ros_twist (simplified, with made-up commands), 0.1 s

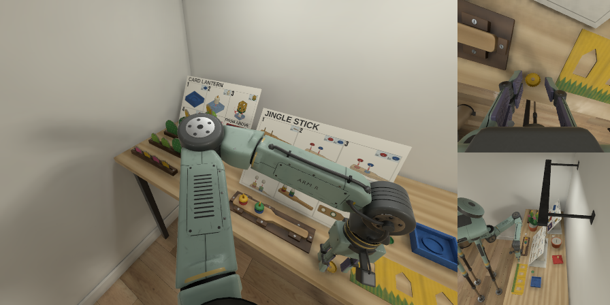R 433 -272 27, 0 0 -100, -26 -97 0, 42. Base. Camera 242 0 544, 78 0 -62, 0 -100 0

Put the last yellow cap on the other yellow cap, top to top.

twist: {linear: {x: 0.005, y: -0.003, z: -0.021}, angular: {x: 0.00, y: 0.00, z: 0.00}}
gripper: {position: 0.042}
cmd_vel: {linear: {x: 0.000, y: 0.000}, angular: {z: 0.00}}
